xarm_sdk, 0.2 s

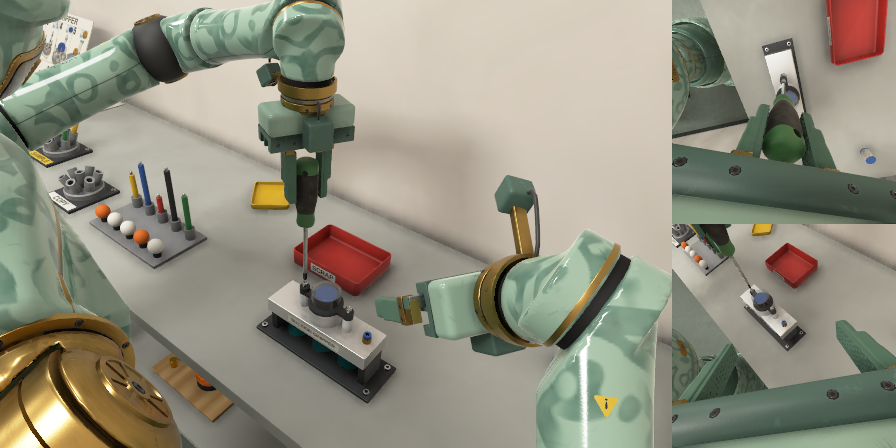R 418 -259 271, 29 69 -66, 92 -39 0, 110. L 431 -22 283, 0 0 -100, 96 -28 0, 33. Base. Camera 80 -455 614, 57 60 -57, 75 -66 5
right.set_servo_cartesian([417.6, -259.2, 270.7, -179.7, -48.7, 66.6])
right.set_gripper_position(847)
left.set_servo_cartesian([430.7, -22.4, 282.7, -180.0, -0.1, 73.8])
left.set_gripper_position(257)
base.move(0.0, 0.0, 0.0)

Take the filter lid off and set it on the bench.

right.set_servo_cartesian([417.8, -259.0, 270.4, -179.7, -48.7, 66.6])
right.set_gripper_position(850)
left.set_servo_cartesian([431.6, -23.1, 283.2, -180.0, -0.1, 47.6])
left.set_gripper_position(2)
base.move(0.1, -0.2, 0.0)
